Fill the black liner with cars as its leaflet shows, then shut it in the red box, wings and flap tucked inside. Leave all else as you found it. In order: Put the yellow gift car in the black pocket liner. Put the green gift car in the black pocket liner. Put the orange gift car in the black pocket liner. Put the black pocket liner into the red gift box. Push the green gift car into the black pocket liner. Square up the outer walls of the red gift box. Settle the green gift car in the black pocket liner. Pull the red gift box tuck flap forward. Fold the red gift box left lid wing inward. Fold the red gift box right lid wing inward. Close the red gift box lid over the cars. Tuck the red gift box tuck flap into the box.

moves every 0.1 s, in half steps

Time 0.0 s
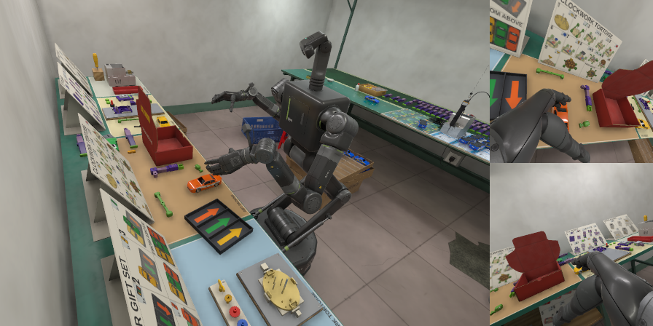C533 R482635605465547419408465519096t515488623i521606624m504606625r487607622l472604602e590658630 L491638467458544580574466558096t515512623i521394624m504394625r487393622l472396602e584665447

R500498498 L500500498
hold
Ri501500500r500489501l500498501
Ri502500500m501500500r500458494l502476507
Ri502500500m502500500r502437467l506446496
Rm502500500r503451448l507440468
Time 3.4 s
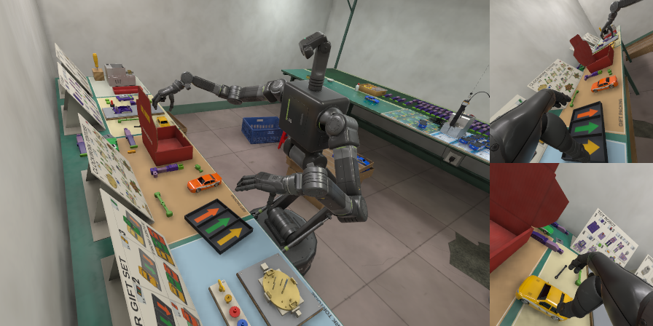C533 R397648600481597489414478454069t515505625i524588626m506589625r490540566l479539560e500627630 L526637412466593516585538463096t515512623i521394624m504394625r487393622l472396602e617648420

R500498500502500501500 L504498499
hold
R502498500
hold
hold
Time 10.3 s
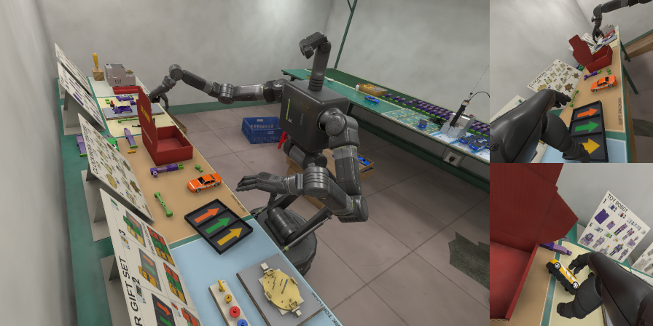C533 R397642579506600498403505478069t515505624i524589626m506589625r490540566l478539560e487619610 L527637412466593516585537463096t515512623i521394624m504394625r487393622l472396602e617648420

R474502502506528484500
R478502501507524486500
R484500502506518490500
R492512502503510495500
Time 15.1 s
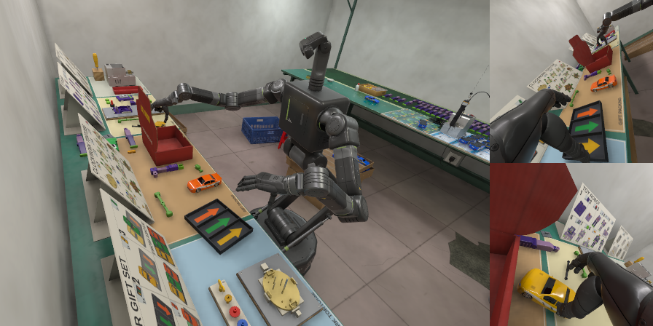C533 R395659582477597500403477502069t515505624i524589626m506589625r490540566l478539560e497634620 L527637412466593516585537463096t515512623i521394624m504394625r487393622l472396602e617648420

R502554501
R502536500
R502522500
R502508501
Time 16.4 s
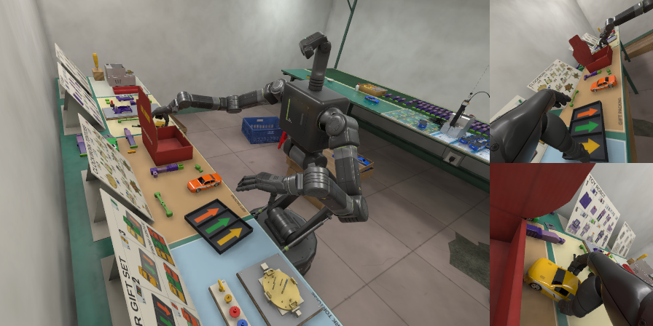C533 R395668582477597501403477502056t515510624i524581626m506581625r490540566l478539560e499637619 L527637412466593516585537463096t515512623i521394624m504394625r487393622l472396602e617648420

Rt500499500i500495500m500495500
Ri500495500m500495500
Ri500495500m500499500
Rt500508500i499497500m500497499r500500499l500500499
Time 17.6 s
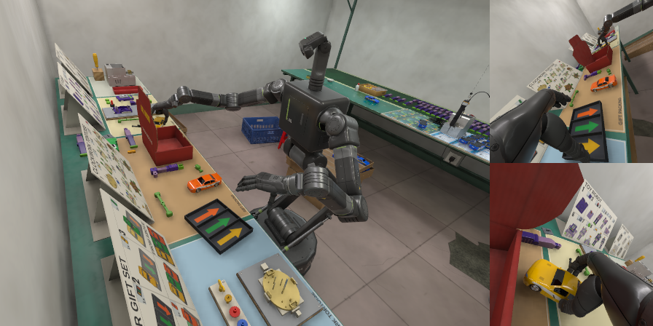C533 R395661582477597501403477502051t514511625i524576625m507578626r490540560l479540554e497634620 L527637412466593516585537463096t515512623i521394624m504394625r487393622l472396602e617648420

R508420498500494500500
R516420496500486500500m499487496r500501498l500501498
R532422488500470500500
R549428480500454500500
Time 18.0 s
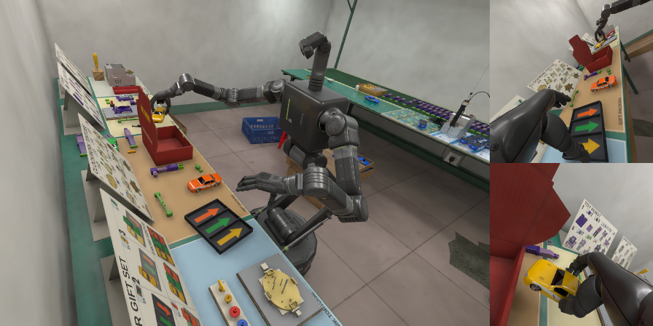C533 R399643580478597497404477486051t514511624i524576625m506578626r490541557l478541552e496628623 L527637412466593516585537463096t515512623i521394624m504394625r487393622l472396602e617648420

R560436467498444500500r499501499l500501499
R564450450498440499500
R564470425500440498500
R562488401500444500500
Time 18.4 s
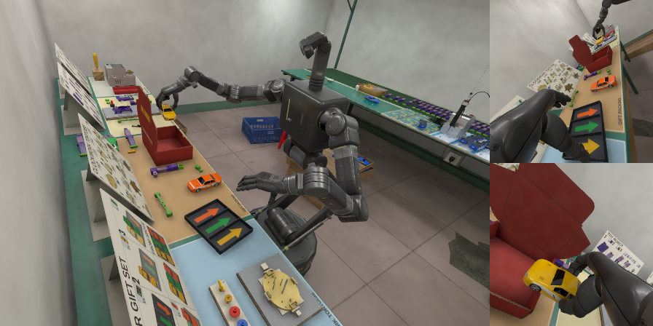C533 R411635570480597489415478452051t514511624i524576625m506578626r490542556l478542551e498625629 L527637412466593516585537463096t515512623i521394624m504394625r487393622l472396602e617648420

R560502383500446500500
R557508377500446498500
R556508375498448499500
R558508375498448499500
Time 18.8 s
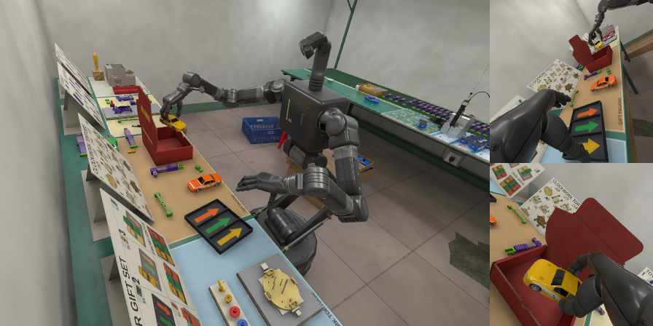C533 R425637540487597482444478420051t514511624i524576625m506578626r490542556l478542551e494629619 L527637412466593516585537463096t515512623i521394624m504394625r487393622l472396602e617648420

R558508375498448500500
R559508377500448500500
R559510377500448500500
R556508375498448500500
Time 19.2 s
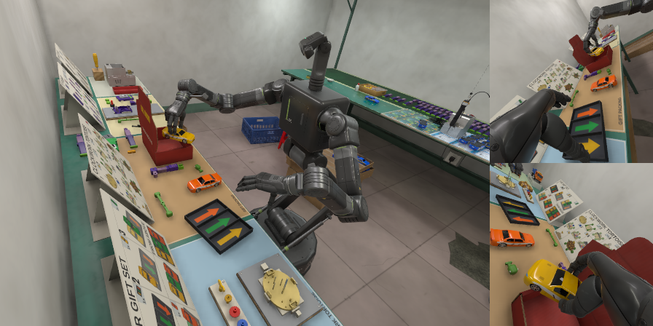C533 R438639513495598479480478405051t514511624i524576625m506578626r490542556l478542551e489631602 L527637412466593516585537463096t515512623i521394624m504394625r487393622l472396602e617648420

R557508377498448500500
R557506379500450500500
R554508384500452500500
R549506389498454500500
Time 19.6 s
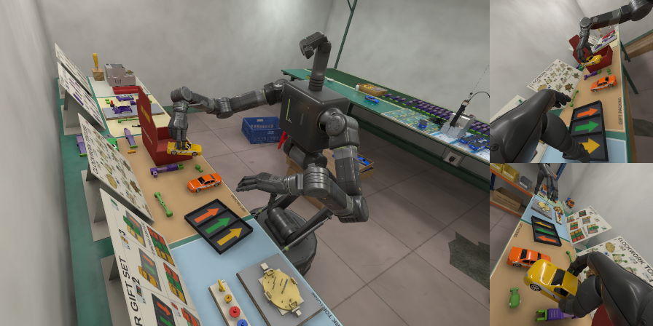C533 R448641490503598478512478403051t514511624i524576625m506578626r490542556l478542551e486629579 L527637412466593516585537463096t515512623i521394624m504394625r487393622l472396602e617648420

R539504416498466500500
R527500448500478500500
R512500481500490500500
R503498497t503523496r500501499
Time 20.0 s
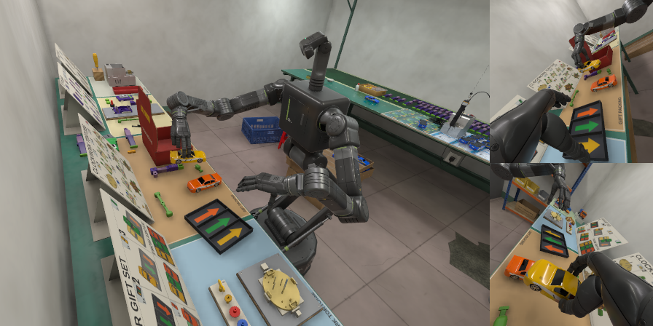C533 R455643477507598479530478407051t514511624i524576625m506578626r490542556l478542551e486625565 L527637412466593516585537463096t515512623i521394624m504394625r487393622l472396602e617648420

hold
hold
hold
hold
R501496504
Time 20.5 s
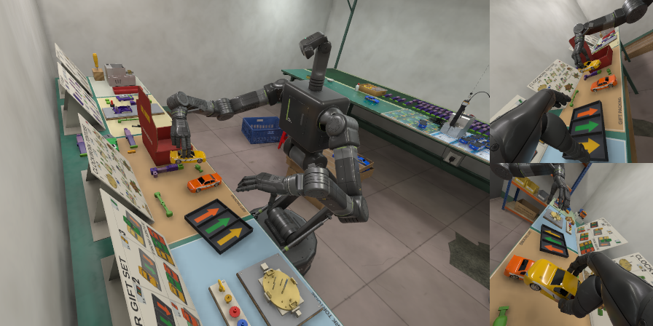C533 R454643477507598479529478407051t515511624i524576625m506578626r490543556l478542551e486625565 L527637412466593516585537463096t515512623i521394624m504394625r487393622l472396602e617648420

R499496506
hold
hold
hold
B500501503
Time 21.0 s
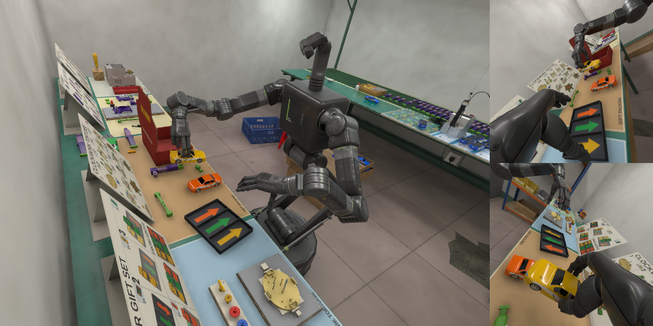C533 R454643477507598479529478407051t515511624i524576625m506578626r490543556l478542551e486625566 L527637412466593516585537463096t515512623i521394624m504394625r487393622l472396602e617648420

B501505514
B503510529
B504515543
B504519554
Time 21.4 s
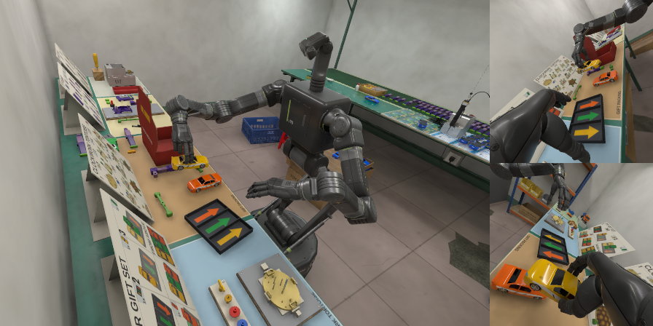C533 R460643463508597479537478410051t515511624i524576625m506578626r490543556l478542551e485625553 L538637404465593513588537470096t515512623i521394624m504394625r487393622l472396602e627648418

B504522563
B505523568
B505524571
B505524569
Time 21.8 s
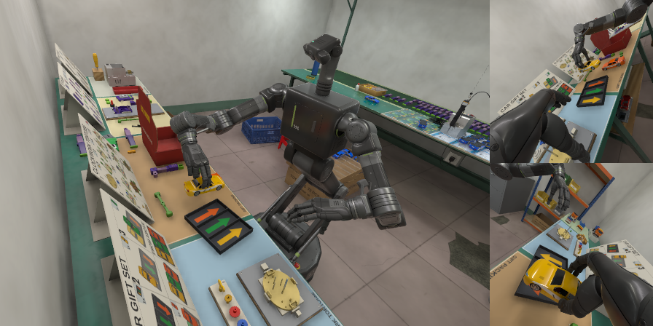C533 R482643427512598482554478419051t515511624i524576625m506578626r490543556l478542551e487625521 L570637385463593506592537488096t515512623i521394624m504394625r487393622l472396602e654648418

Rt501523497 B504522565
B504519556
B504516545
B503511531
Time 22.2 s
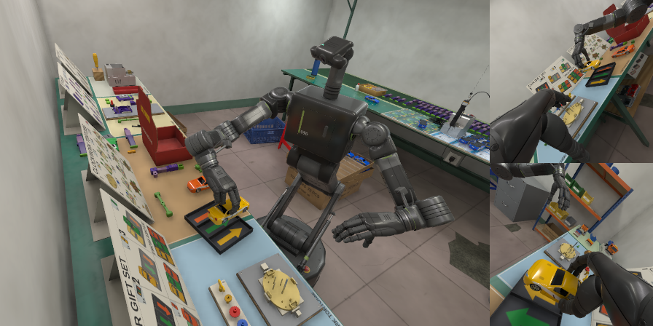C533 R505642400515598484568478430051t515511624i524576625m506578626r490543556l478542551e494625494 L599637374462593499593538505096t515512623i521394624m504394625r487393622l472396602e676648422

B501506518
hold
hold
hold
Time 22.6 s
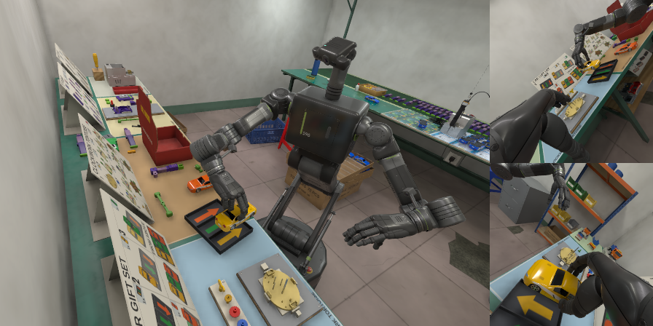C533 R509642397516598484570478432051t515511624i524576625m506578626r490543556l478542551e496625490 L604637373463593498592537507096t515512623i521394624m504394625r487393622l472396602e680648423

hold
hold
hold
hold
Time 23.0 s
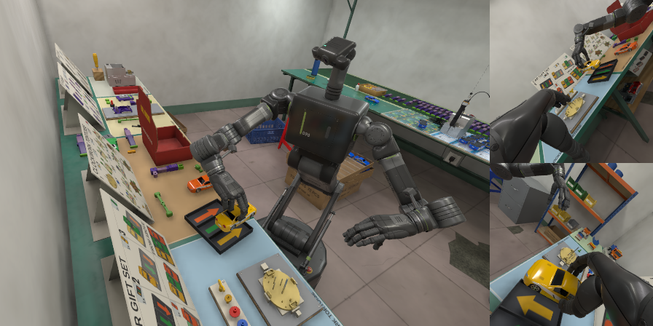C533 R510643396516598485570478432051t515511624i524576625m506578626r490543556l478542551e496625490 L604637373463593498592537507096t515512623i521394624m504394625r487393622l472396602e680648423

hold
R498508507
R498522507
R496526509
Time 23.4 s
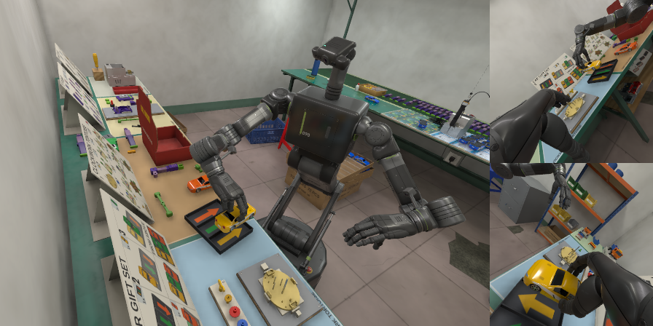C533 R509645397516598485570478432051t515511624i524576625m506578626r490543556l478542551e496627490 L604637373463593498592537507096t515512623i521394624m504394625r487393622l472396602e680648423

R496522509
R498512507
hold
R500498502
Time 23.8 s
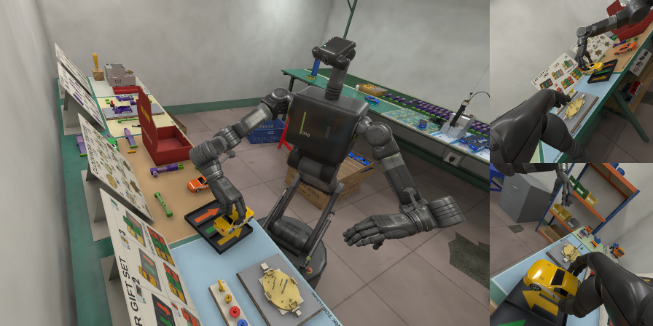C533 R509649398516598484570478432051t515511624i524576625m506578626r490543556l478542551e496629492 L604637373463593498592537507096t515512623i521394624m504394625r487393622l472396602e680648423

hold
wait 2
R497502505501500506500
R495510503505502513500
R497522503511502522500
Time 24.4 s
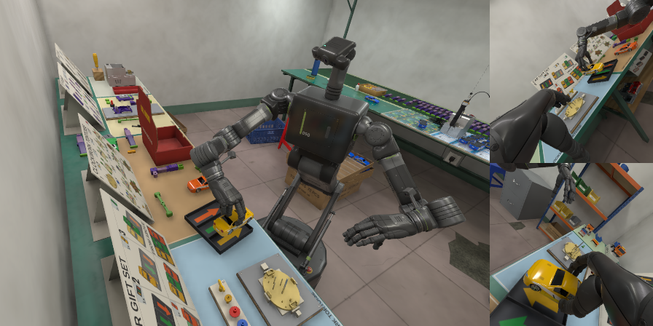C533 R508650398511598486570482431051t515511624i524576625m506578626r490543556l478542551e496629492 L604637373463593498592537507096t515512623i521394624m504394625r487393622l472396602e680648423

R500534502512502526500
R502542501510502522500
R502540501505502513500
R503530503
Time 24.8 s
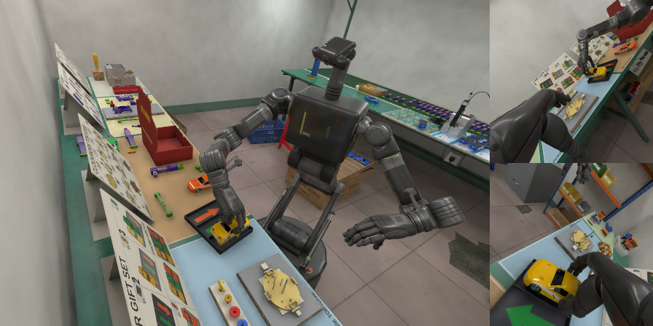C533 R508659398496600493571498429051t515511624i524576625m506578626r490543556l478542551e497629490 L604637373463593498592537507096t515512623i521394624m504394625r487393622l472396602e680648423

R501520504500500502500
R503508505
R506502507500500500500
R502504501506500492500
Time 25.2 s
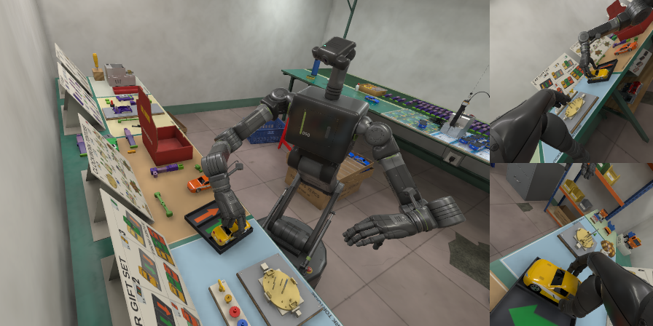C533 R509662398495600494571499429051t515511624i524576625m506578626r490543556l478542551e498631491 L604637373463593498592537507096t515512623i521394624m504394625r487393622l472396602e680648423

R497508495513500487500
R498504492512500489500
R503500495502500493500
R501500504491500488500
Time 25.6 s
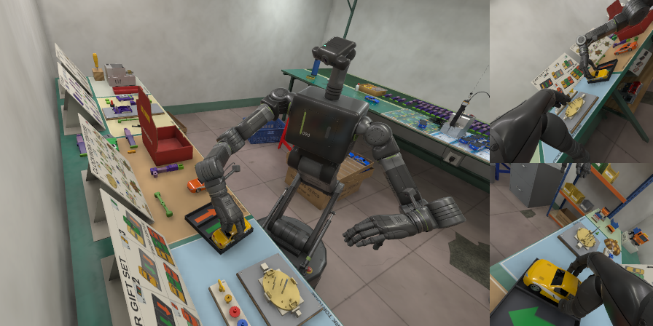C533 R509664397503600501571499429051t514511624i524576625m506578626r490543556l478542551e500628487 L604637373463593498592537507096t515512623i521394624m504394625r487393622l472396602e680648423

R493504512481500482500
R487508513479500480500
R488510511481500482500
R496508507489500488500
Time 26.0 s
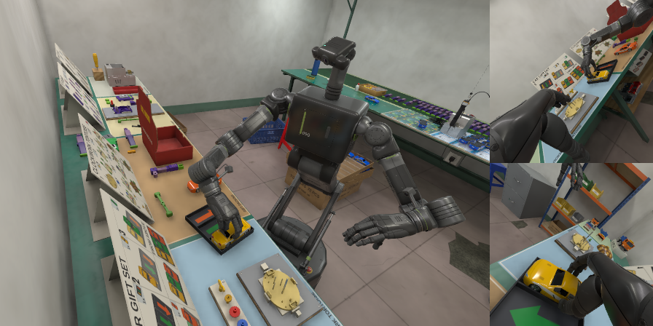C533 R508666398516598487569479431051t514511624i524576625m506578626r490543556l478542551e499635493 L604637373463593498592537507096t515512623i521394624m504394625r487393622l472396602e680648423

R499506504
R500502502500500498500
hold
hold
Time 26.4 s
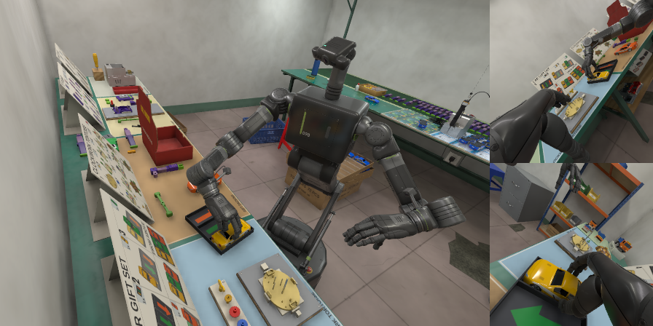C533 R508667398518597486569477431051t514511624i524576625m506578626r490543556l478542551e499636493 L604637373463593498592537507096t515512623i521394624m504394625r487393622l472396602e680648423

Rt501518498i499492499m500490497
Rt500506500i500497500m500496499
Rt500499500i500501500m500501500
R499498504t500499500i500501500m500502500
Rt500498500i500502500m500503500
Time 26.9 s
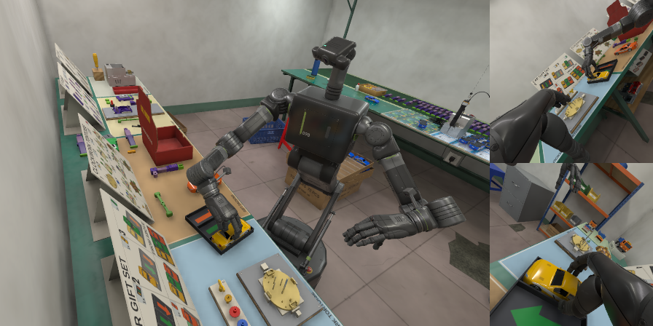C533 R508667399518597486569477431054t514510624i524578626m506579626r490543556l478542551e499636493 L604637373463593498592537507096t515512623i521394624m504394625r487393622l472396602e680648423

Rt500498500i500502500m500503500
Rt500494500i500507500m500506500r500499501l500499501
Rt501492500i500510500m500508500r500499502
Rt501495500r500498506l501498505
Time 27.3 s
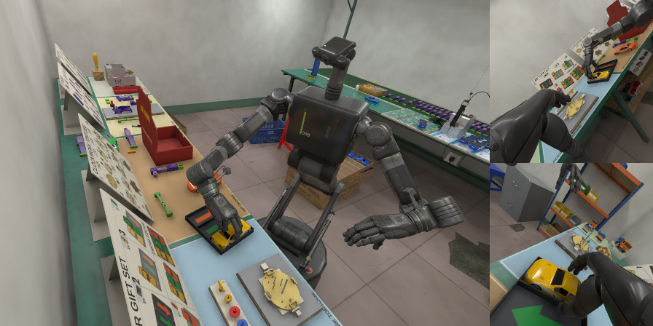C533 R508667399518597486569477431066t514504624i524585626m506586626r490542557l478541552e499636493 L604637373463593498592537507096t515512623i521394624m504394625r487393622l472396602e680648423

Rt501500500r500499504l501499503
Rt500502500l501498504
R499498502t500502500r500498503l500499504
R497496505r500498503
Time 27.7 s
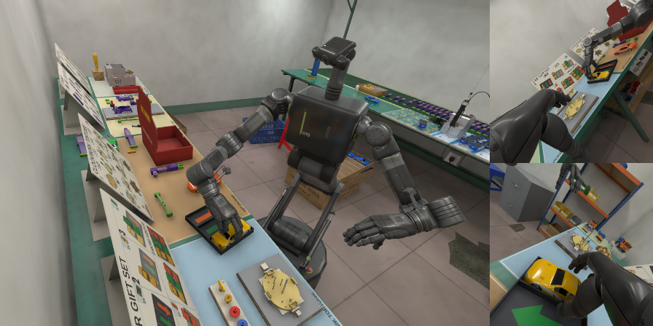C533 R508667399518597486569477431070t515504624i524589626m506589626r490540562l478539557e499636493 L604637373463593498592537507096t515512623i521394624m504394625r487393622l472396602e680648423

R497488505r500499503l500501503
R497478505
R499472502r500501501l501500501
R500468502r500501501
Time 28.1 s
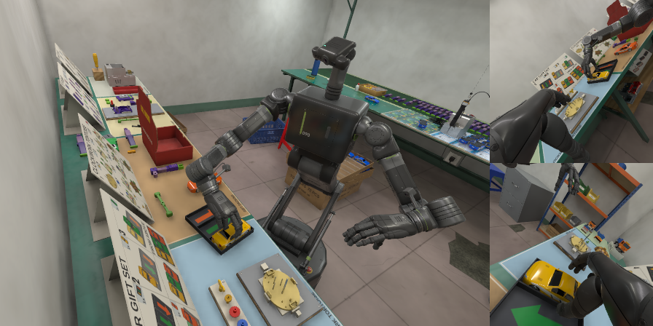C533 R507664399518597485569477431070t515504624i524589626m506589626r490539565l478539560e498635494 L604637373463593498592537507096t515512623i521394624m504394625r487393622l472396602e680648423

R502456501r500501501
R502442501
R501432506500504500500
R500436516502512500500e477482514
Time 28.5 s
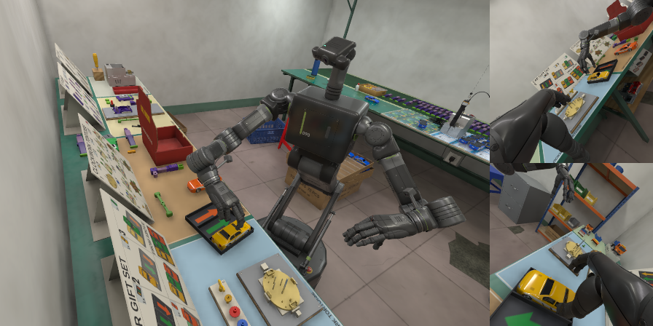C533 R507654399518597485569477431070t515504624i524589626m506589626r490540566l479539560e497632493 L604637373463593498592537507096t515512623i521394624m504394625r487393622l472396602e680648423

R496450534508524500500
R492468553513536501500
R492482570516548500500
R490490579518556500500
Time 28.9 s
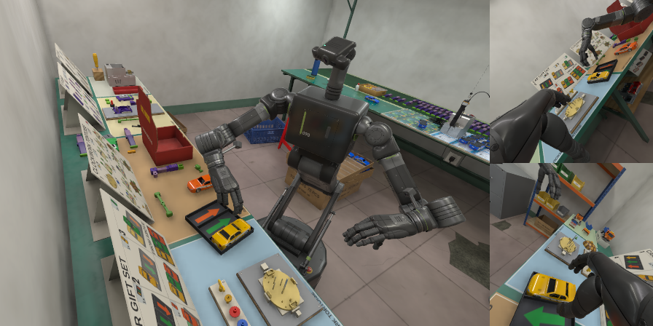C533 R506645409514598490548484414070t515504624i524589626m506589626r490540566l479539560e489633505 L604637373463593498592537507096t515512623i521394624m504394625r487393622l472396602e680648423

R491492582518558500500
R491492582518558500500
R491492580520558499500
R489494581520558499500
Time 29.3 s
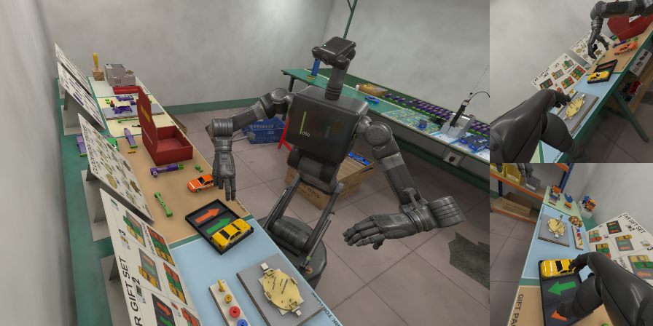C533 R504644427511599498507497400070t515504624i524589626m506589626r490540566l479539560e484634519 L604637373463593498592537507096t515512623i521394624m504394625r487393622l472396602e680648423

R489494581520558499500
R489494581520558499500
R489494581521558501500
R489492581521558501500e485478524
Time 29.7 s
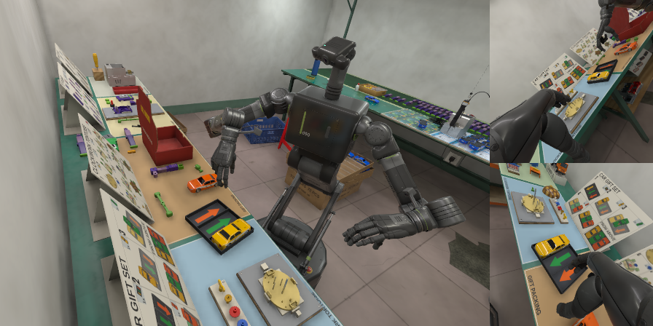C533 R501643444512599507464510407070t515504624i524589626m506589626r490540566l479539560e481632528 L604637373463593498592537507096t515512623i521394624m504394625r487393622l472396602e680648423

R490494577520556499500e478460526
R488494571518550500500e476450528
R490494554515536501500e480454521
R494496534510524500500e487462513
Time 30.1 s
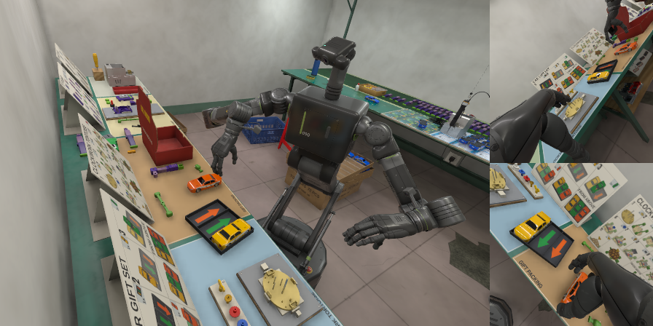C533 R499642458515598513436519426070t515504624i524589626m506589626r490540566l479539560e476624534 L604637373463593498592537507096t515512623i521394624m504394625r487393622l472396602e680648423

R498498517506512499500e493480506
Re498492500
hold
hold
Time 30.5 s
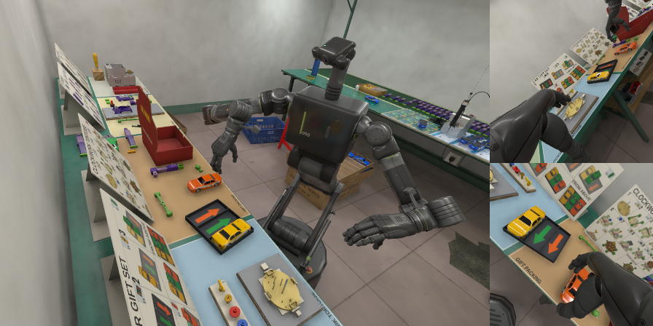C533 R499642461516598515430522432070t515504624i524589626m506589626r490540566l479539560e475621535 L604637373463593498592537507096t515512623i521394624m504394625r487393622l472396602e680648423

hold
hold
B499497501
B496491503
B494484506
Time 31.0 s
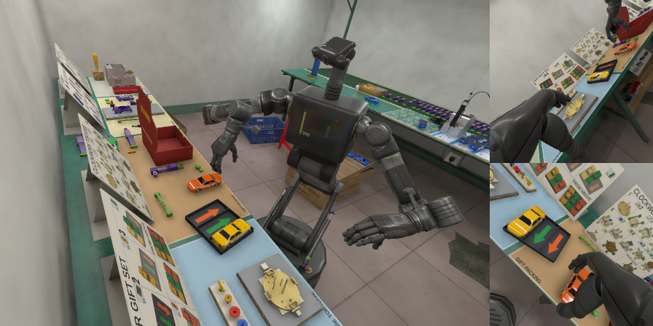C533 R499642461516597516431522431070t515504624i524589626m506589626r490540566l479539560e474621536 L604638374463593498592537508096t515512623i521394624m504394625r487393622l472396602e679648425

B492477509
B489470511
B487465513
B485460514
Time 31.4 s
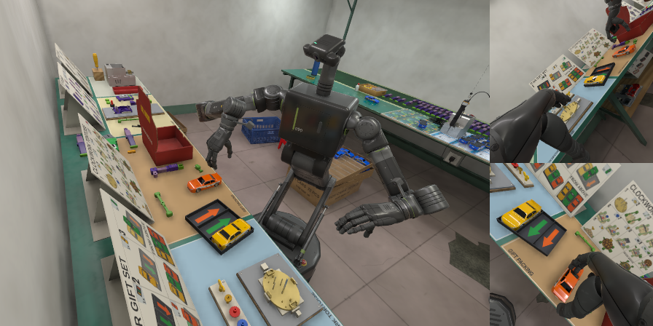C533 R492642470516597516433522429070t515504624i524589626m506589626r490540566l479539560e466621543 L601637386463593497592537511096t515512623i521394624m504394625r487393622l472396602e675648438

B483454516
B482450518
B480445520
B479442521
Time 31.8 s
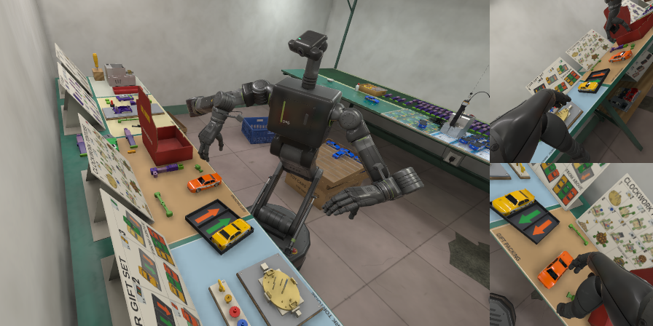C533 R482642483515597517437522426070t515504624i524589626m506589626r490540566l479539560e451621555 L595637405463593495591537516096t515512623i521394624m504394625r487393622l472396602e666648461

B478438523
B477436524
B477435524
B476433524
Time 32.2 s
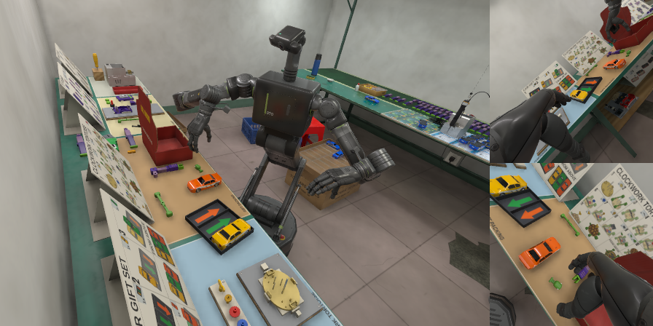C533 R469642496514597518442522422070t515504624i524589626m506589626r490540566l479539560e432621568 L587637426463593492590537521096t515512623i521394624m504394625r487393622l472396602e652648490

B476433524
B477434524
B477434524
B477436523
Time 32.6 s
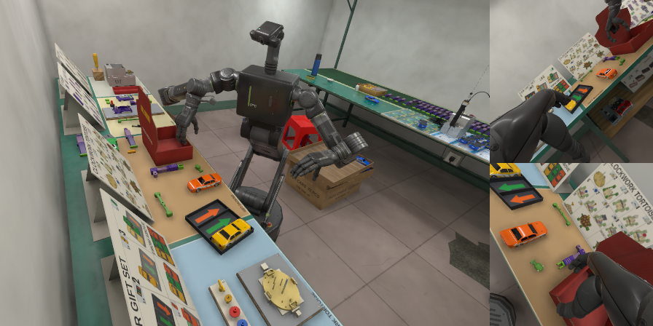C533 R453642512512598518448522418070t515504624i524589626m506589626r490540566l479539560e410621580 L575637450464593489588537528096t515512623i521394624m504394625r487393622l472396602e636648519

B477438522
B479442521
B481446520
B482449519
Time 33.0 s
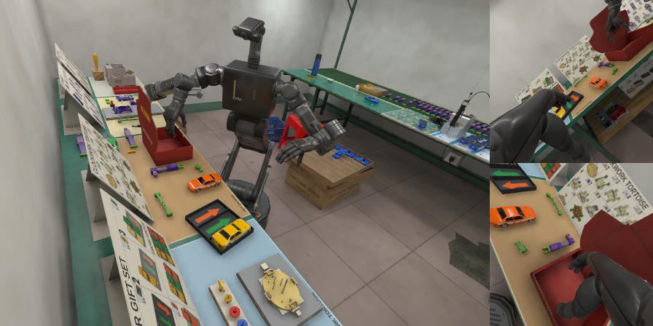C533 R435642527511598519454522414070t515504624i524589626m506589626r490540566l479539560e390621590 L561637474465593487586537535096t515512623i521394624m504394625r487393622l472396602e619648544

B483454517
B485459515
B487465513
B489472510
